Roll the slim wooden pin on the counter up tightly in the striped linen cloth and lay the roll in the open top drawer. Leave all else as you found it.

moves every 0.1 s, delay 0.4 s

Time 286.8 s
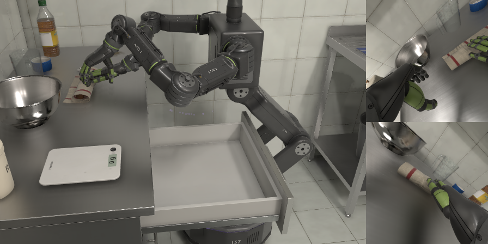C531 R415666600466594493406466492031t555604574i527645595m504655600r482647594l460623585e460617682 L425631548500600500599500510062t515492625i521415625m504415625r487415622l472413609e499621507

Rm500497504
Rr500494507
Rr500494507
Ri501498501r500493507
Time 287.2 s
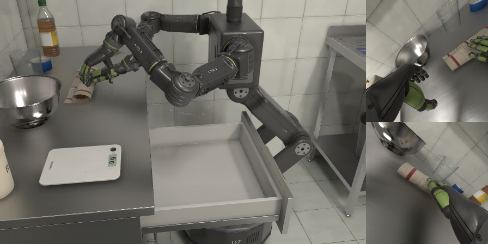C531 R415666600466594493407465492030t555604574i527644596m504654601r482647595l460623585e460617682 L425631548500600500599500510062t515492625i521415625m504415625r487415622l472413609e499621507

R496506501r500493507
R488508500i501499500r500493507
R481509499i500499500
R477508498r500493508
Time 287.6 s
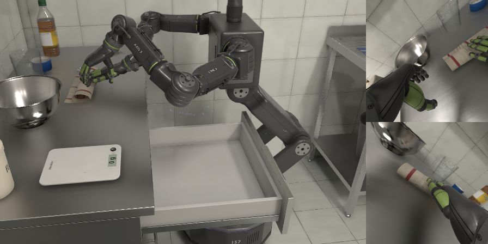C531 R415666600465594493407465493030t555604574i527644597m504654602r482646596l460623585e460617682 L425631548500600500599500510062t515492625i521415625m504415625r487415622l472413609e499621507

R475507497
R474507497i500499502m500498501r500493507
R474507497m500501499r500494506
R475506497i500500501m500502497r500496505
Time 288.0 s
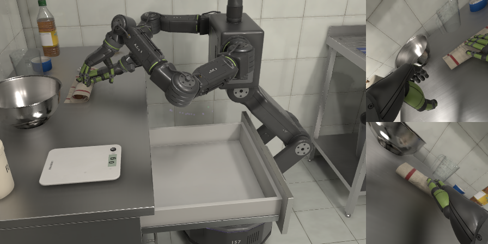C531 R410667600465594493407465493029t555604574i527644596m504653603r482646596l460623585e460618681 L425631548500600500599500510062t515492625i521415625m504415625r487415622l472413609e499621507

R478506498i500501499m500502497r500499502l500496504
R482506499t501499502r501501499l500497503
R489506500t499499503m500501499r501501499l500498503
R496505500t500498503r501503497
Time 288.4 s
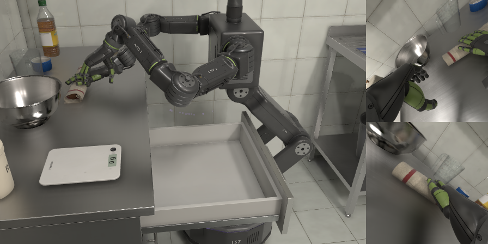C531 R398668598466594494406466492027t555604574i527642598m504651605r482641601l460625582e460619676 L425631548500600500599500510062t515492625i521415625m504415625r487415622l472413609e499621507

Rt500498503r500504495
Rt501498504
Rl501497502
Rt501498504r500501499
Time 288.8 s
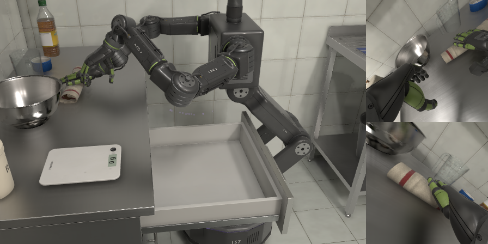C531 R390669597467594492406466493028t555605572i527643597m504653602r483640603l460622586e460620673 L425631548500600500599500510062t515492625i521415625m504415625r487415622l472413609e499621507

Rt501497504
Rl500501499
Rt499498504l500502498
Rt501497504
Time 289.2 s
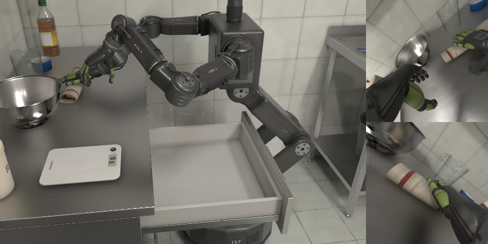C531 R389668597467594492406466493029t556605573i527643597m504653602r483644598l460623586e460620673 L425631548500600500599500510062t515492625i521415625m504415625r487415622l472413609e499621507

hold
Rt501497504
R501500501
R501490501t501497505
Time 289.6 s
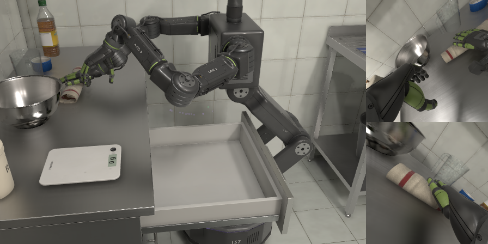C531 R389669597467594492406466493029t555605573i527643597m504653602r482645598l460622586e460620673 L425631548500600500599500510062t515492625i521415625m504415625r487415622l472413609e499621507

R502478507502500500500 L498499505
R503467519t500499501 L495500513500501501500
R504466532501500502500t499502498 L490501523499501503500
R505472543501500503500t499502496 L485502532499501503500
R506476548501500503500t500502497 L480503538500501504500
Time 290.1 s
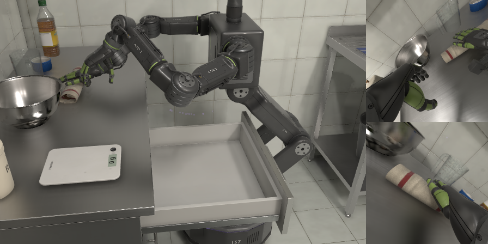C531 R389666597468594492406467493031t556602578i527643597m504653602r483645598l460622585e460617674 L424631548500600500599500510062t515492625i521415625m504415625r487415622l472413609e498621507

R506478548500500502500 L478504540500502504500e479500526
R507478547500499503500 L478505540500502504500e480498527
R507478547501499503500 L478504540499501505500
R507478548501500503500 L478504541499501505500
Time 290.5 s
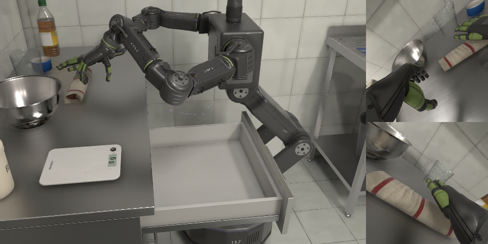C531 R391654609464593494407464492030t555603576i527643597m504653602r483645598l460622585e461611686 L419632557497600500600503509062t515492625i521415625m504415625r487415622l472413609e493621512

R506477548501500503500 L478503542500502505500
R506479546501500502500 L478505541500502504500
R506479543501500502500t501500500 L477507539500501504500
R505483536501500503500 L476508534500501504500
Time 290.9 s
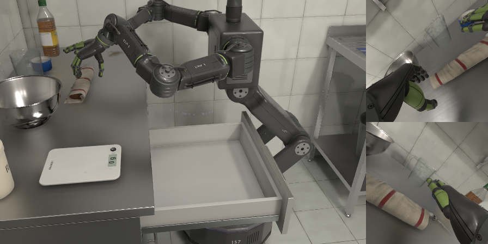C531 R393645631460592494409460491029t556604575i527643597m504653602r483645598l460622585e467607706 L408635574491600499599509507062t515492625i521415625m504415625r487415622l472413609e484620524

R504487525t501500500 L476511528
R503492514t499500500 L480512520
L485510511
Rt499500500 L491506504
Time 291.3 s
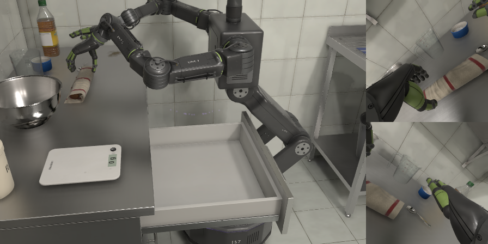C531 R395636651456590495411456491030t556604574i527643597m504653602r483645598l460622585e477605723 L397637592486599499599514504062t515492625i521415625m504415625r487415622l472412609e477621540

L497502501
L501499500500500501500
hold
hold
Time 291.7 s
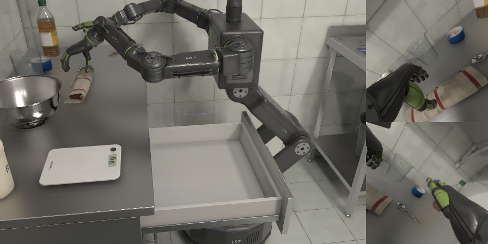C531 R396632659455589495411454491030t556604574i527643597m504653602r483645598l460622585e481605728 L388642602484599499599516503062t515492625i521415625m504415625r487415622l472412609e473621553

hold
L501499498
L501499497
hold
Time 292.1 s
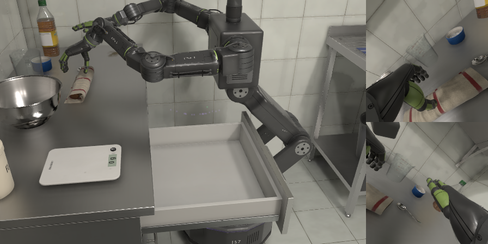C531 R396632659455589495411455491030t556604574i527643597m504653602r483645598l460622585e481605728 L387643603483599499599517503062t515492625i521415625m504415625r487415622l472412609e473621554

hold
hold
L501502499501501496500t500495500i500506500m500505500r500505500l500505500
L502505499501501492500
L502507500500501488500i500505500m500505500r500505500l500505500
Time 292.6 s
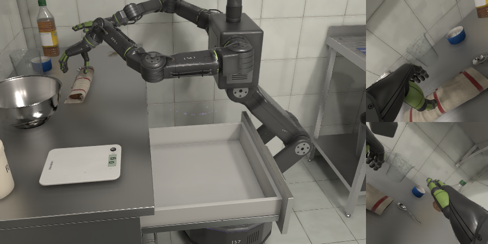C531 R396632659455589495411455491030t556604574i527643597m504653602r483645598l460622585e481605728 L387643602483599499599517503062t515492625i521415625m504415625r487415622l472412609e473621553

L501509500500501486500t500501500i500501500m500501500r500503500
R501498499 L502512500500501487500t500493499i500504500m500502499
Re499500499 L503515500500501490500t500497500i500501500m500502500e500492517
L502516499500500494500t500492500i500504500m500503500e501494509
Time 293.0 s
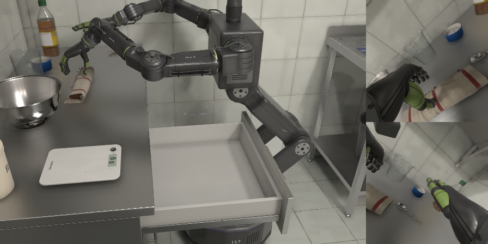C531 R396632659455589496411455491030t556604574i527643597m504653602r483645598l460622585e481605728 L387645602492600500600508503053t515488625i521420625m504419625r487419622l472417609e473621555

L501514498500500498500t500501500i500499500m500501500e499497504
L501513499500500499500
L501511498500500499500
L502506499
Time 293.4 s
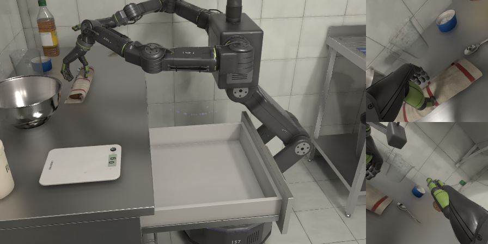C531 R396632659455589495411455491030t556604574i527643597m504653602r483645598l460622585e481605728 L388651603510600500600490501047t515484624i521422625m504421625r487421622l472419609e472617564

L502501499
hold
hold
hold
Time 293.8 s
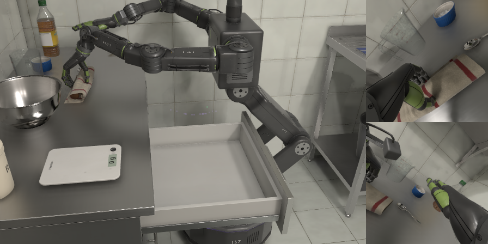C531 R396632659455589495411455491030t556604574i527643597m504653602r483645598l460622585e481605728 L388657603512599500599488501048t515485624i521422625m504422625r487421622l472419609e472618565

R501499499 Lt500488500i500512500m500511500r500512500l500512500
hold
Lt500496500i500504500m500504500r500506500l500506500
Lt501490498i500505499m500502499r500504500l500504500
Lt502477494i499511497m500505498r500504500l500504500
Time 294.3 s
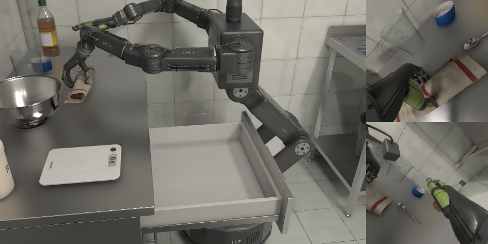C531 R396632659455589495411455491030t556604574i527643597m504653602r483645598l460622585e481605728 L388657603512599500599488501047t515485624i521422625m504422625r487422622l472419609e472618565

L501500499t503467489i499517495m500509497
L501501499
hold
Li500518495
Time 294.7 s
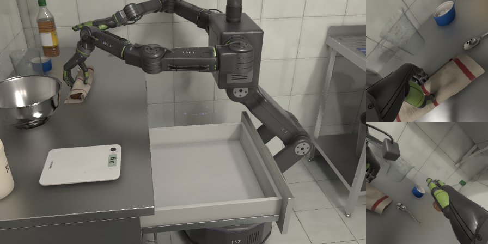C531 R396632659455589495411455491030t556604574i527643597m504653602r483645598l460622585e481605728 L388657603512599500599488501033t515478624i521429625m504430625r487431622l472430609e472618565

Lt503468489m500509498r501504499l500501500
hold
Lr501506498
Lt502469490i499517496l500501500
Lt502470491
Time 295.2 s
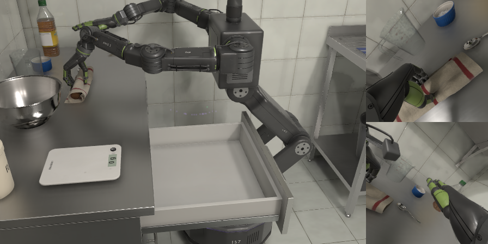C531 R396632659455589495411455491030t556604574i527643597m504653602r483645598l460622585e481605728 L388657603512599500599488501032t515477624i521429625m504430625r487432623l472433609e472618565

L502501499t502471491i499516496r500505499
Lt502473492i500515496r500504499l500501500
L505501499t501474493i500514497m501507499
L511501500t501475493i500513497m501507498
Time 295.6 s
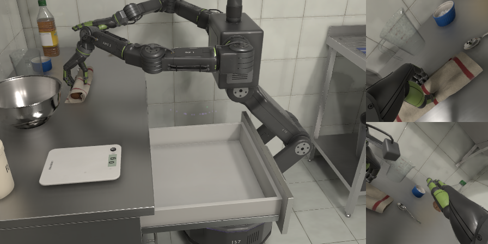C531 R396632659455589495411455491030t556604574i527643597m504653602r483645598l460622585e481605728 L388657603512599500599488501031t516477625i521430625m504431625r488432622l472434609e472618565

L515501500t501476493
L516501500t500478494i500513497
L516501500m500506498
L517501500
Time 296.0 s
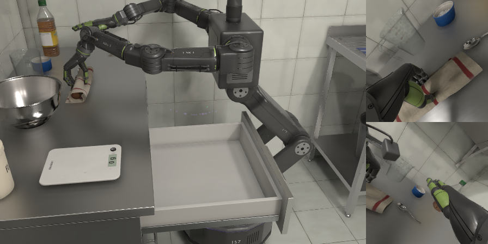C531 R396632659455589495411455491030t556604574i527643597m504653602r483645598l460622585e481605728 L389657603512599500599488501031t516477625i521430626m504431625r487433622l472435609e472619562

L517501500
L517501500
L516501500t500477494
L516501500
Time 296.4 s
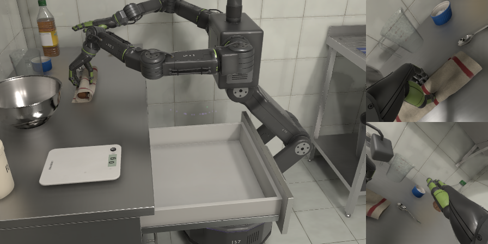C531 R396632659455589495411455491030t556604574i527643597m504653602r483645598l460622585e481605728 L395657603512599500599488501031t517477625i521430626m504431625r487433622l472436609e473621555

L516501501
L516501500
L512501500
L507501500
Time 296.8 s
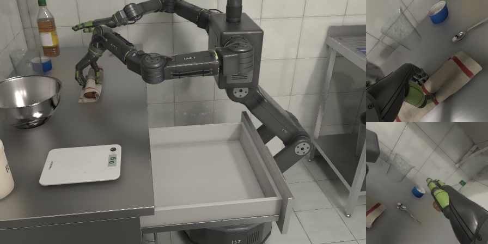C531 R396632659455589495411455491030t556604574i527643597m504653602r483645598l460622585e481605728 L400657604512599500599488501031t517477625i521430626m504431625r487433622l472436609e474622552

hold
hold
hold
Rt500500501i500499502m500499502
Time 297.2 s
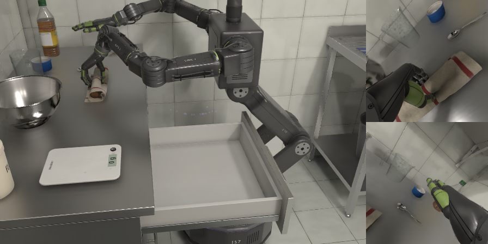C531 R396632659455589495411455491030t556604574i527643597m504653602r483645598l460622585e481605728 L406657605512599500599488501031t517477625i521430626m504431625r487433622l472436609e474624548

Rt500495506i501494506m500478517r500491509l500499502
Rt496488513i501482516m500421521r503445524l502478516
Rt488482516i502477518m501392482r506402500l511433513
Rt478481513i501475516m501417445r507409456l516418480
Rt482486507m501465447r509451442l513443454
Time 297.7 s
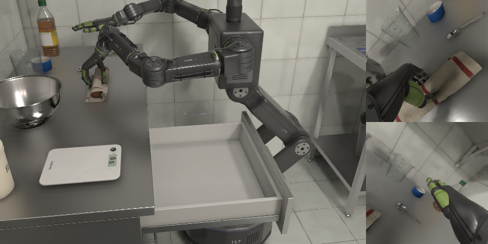C531 R396632659455589495411455491030t556604575i527643597m504653602r483645598l460622585e481605728 L406657605512599500599488501031t517477625i521430626m504431625r487433622l472436609e474624548

Rt489496500i500490505r503491462l508481458
Rt497497501m500500493r499500486l503500481
Rt500498501m500501495r500501494
R502499497500500499500t501497502 L505501499
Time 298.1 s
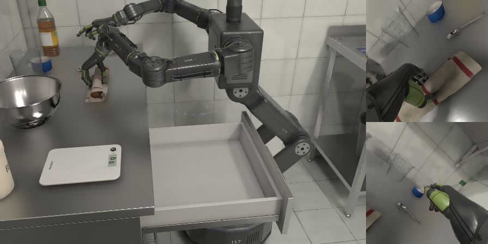C531 R396632659455589495411455491000t543586592i529619617m505543593r488547600l470556597e481605728 L406657605512599500599488501031t517477625i521430626m504431625r487433622l472436609e474624548

R503499494500500495500t501498501l500500499 L510501499
R504499490499499491500t500499500 L513501499
R506500486499499487500 L514501500
R507500483499499485500 L514501500
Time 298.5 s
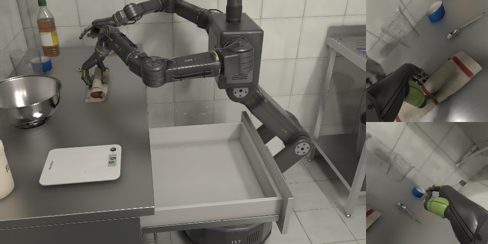C531 R396632659455589495411455491000t532580594i529610621m505539566r490538560l478537555e481605728 L406657605512599500599488501031t517477625i521430626m504431625r487433622l472436609e474624548

R507500482499499484500 L514501500
R507501482499499483500 L514501500
R508501482499499482500 L514501500
R508501482499499483500 L514501500
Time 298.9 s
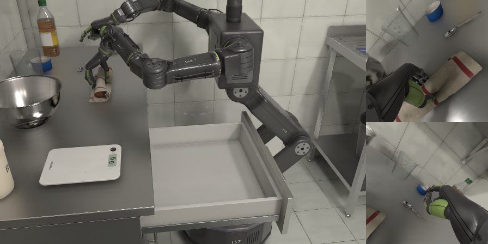C531 R397633655467594494406467490000t533578594i529609621m505540564r491538559l478537554e479602724 L411657605512599500599488501031t517477625i521430626m504432625r487433622l472436609e475624546

R507501481499499483500 L513501500
R507502482499499483500 L511501500
R508503482498499483500
R509504482498499483500
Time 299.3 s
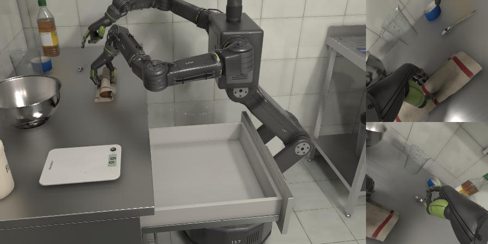C531 R401634647493599493401492489000t533578594i529609621m505540564r491538559l478537554e474599716 L416658605512599500599488501031t517477625i521430626m504432625r487433622l472436609e476625543

R511506482499499483500
R514508481499498483500
R517510480498497483500
R518512481498497484500
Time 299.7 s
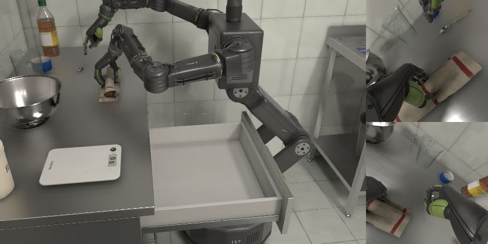C531 R405635640519598491402518487000t533578594i529609621m505540564r491538559l478537554e469598705 L419658606512599500599488501031t517477625i521430626m504432625r487433622l472436609e476626542

R519514482499498484500
R519514484499498486500
R516511486498498489500
R511506491499499492500
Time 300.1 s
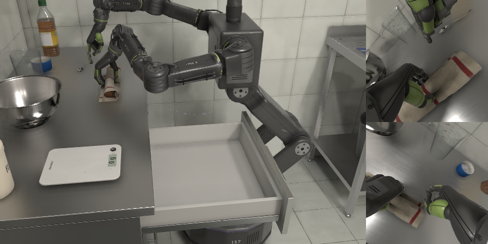C531 R412639631545589490411543484000t533578594i529609621m505540564r491538559l478537554e464600695 L419658606512599500599488501031t517477625i521430626m504432625r487433622l472436609e476626542

hold
R502500499
R501499500
hold
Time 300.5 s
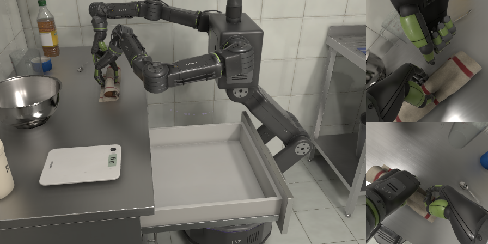C531 R420645624563577490423560480000t533578594i529609621m505540564r491538559l478537554e462604689 L419658606512599500599488501031t517477625i521430626m504432625r487433622l472436609e476626542

hold
R501505500
R502510500
R502512500
R502511500
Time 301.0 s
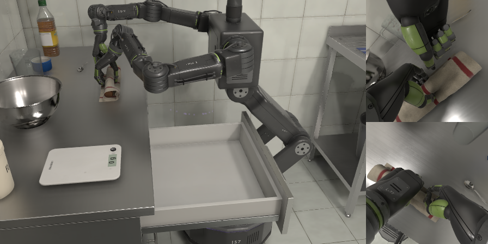C531 R422645623565575491425563480000t533578594i529609621m505540564r491538559l478537554e462605687 L420658606512599500599488501031t517477625i521430626m504432625r487433622l472436609e476626542

R502507500
hold
hold
hold
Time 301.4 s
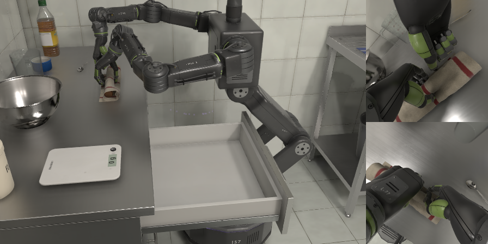C531 R422649624565575491425563480000t533578594i529609621m505540564r491538559l478537554e461607688 L420658606512599500599488501031t517477625i521430626m504432625r487433622l472436609e476626542

R501500499
R501501499
R501502500
R501502500i500501500
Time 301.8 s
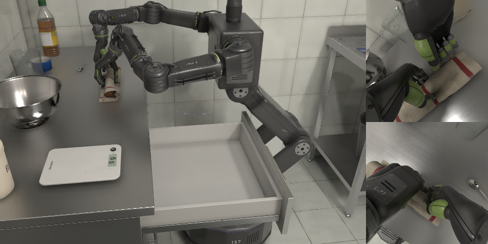C531 R422651624565575491425563480000t533578594i529609621m505540564r491538559l478537554e461608689 L420658606512599500599488501031t517477625i521430626m504432625r487433622l472436609e476626542

R502503500
R502502500i499502499
Ri499503499
hold
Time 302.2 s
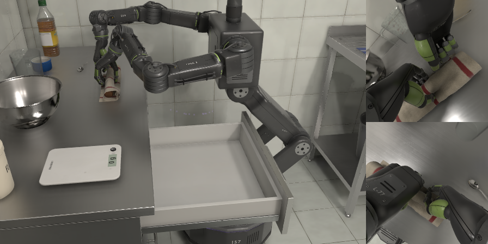C531 R422652623565576490424562480000t533578594i529608622m505540564r491538559l478537554e461608689 L420657606512599500599488501031t517477625i521430626m504432625r487433622l472436609e476626542

Ri499504499
hold
Ri500504498 L502501500
L504499500
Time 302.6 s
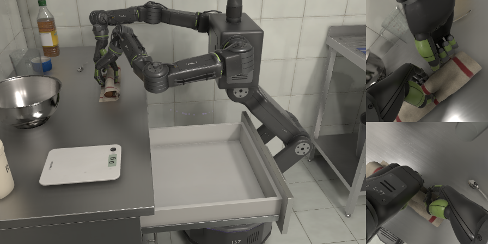C531 R422652623564576490424562479000t533578594i529608622m505540564r491538559l478537554e461608689 L420658606512599500599488501031t517477625i521430626m504432625r487433622l472436609e476626542

Ri500505498 L506497500
L508497500
Ri500505498 L509498501t500477494
Ri500505498 L510499501
Ri500506498 L510498500
L509498500e501497496
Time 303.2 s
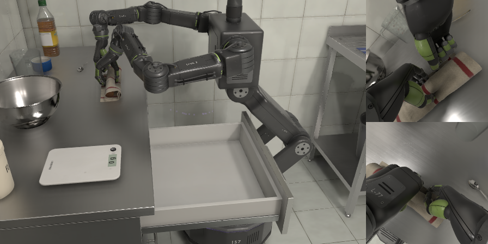C531 R422652623564576490424562479000t533578594i529608622m505540564r491538559l478537554e461608689 L421657606512599500599488501032t517477625i521430626m504432625r487433622l472436609e476626542

Ri500506497 L508498500
L506499500
L502499500
Ri499505498
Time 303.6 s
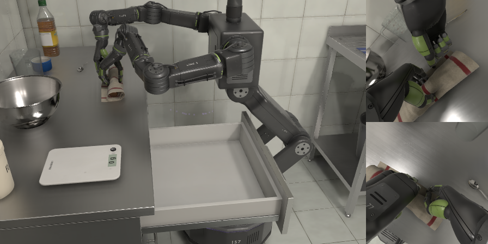C531 R422652623564576490424562479000t533578594i529609622m505540564r491538559l478537554e461608689 L425657606512599500599488501032t517477625i521430626m504432625r487433622l472436609e477627540

hold
hold
hold
hold
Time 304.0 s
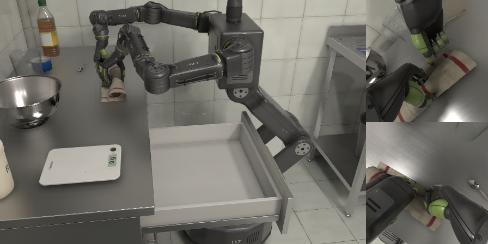C531 R422652623565576490424562479000t533578594i529609621m505540564r491538559l478537554e461608689 L427657606512599500599488501032t517477625i521430626m504432625r487433622l472436609e477626539

L501499501
Ri499505499
hold
Ri500506498
hold
Ri500507497 L498498500
R501501500 L494498499
